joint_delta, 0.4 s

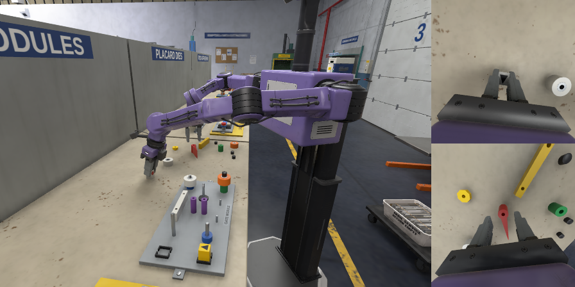R joints 97 76 72 124 -66 -96 -12, 409 -297 935, 0 0 -100, -100 1 0, 48. L joints 91 -7 61 46 91 63 -4, 634 -76 893, 23 -18 -95, -61 -79 0, 21. Torso joints 785. Base. Camera 625 744 1307, -29 -89 -35, -95 30 2

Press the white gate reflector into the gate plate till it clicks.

R500499500500501499502500 L599584517622503544515479 B500500500
